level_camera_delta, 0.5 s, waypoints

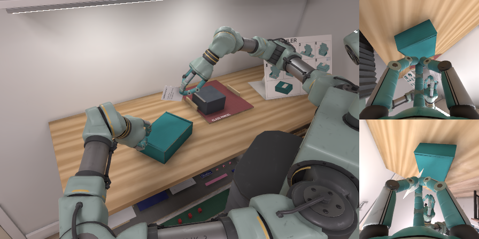R 27 469 777, -58 80 -15, 37 10 -92, 0, tips 0 -10 146, 4 2 146, -7 2 146. L -105 510 559, 25 74 62, -93 0 38, 4, tips 0 10 147, 9 -5 147, -9 -5 147. Base. Camera 650, 2 62 79, 100 -3 0

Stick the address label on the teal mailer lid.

R488496482441541496500t500507496i488494492m512495493 L500500500500500500499t500500500i500500500m500500500 B500500500
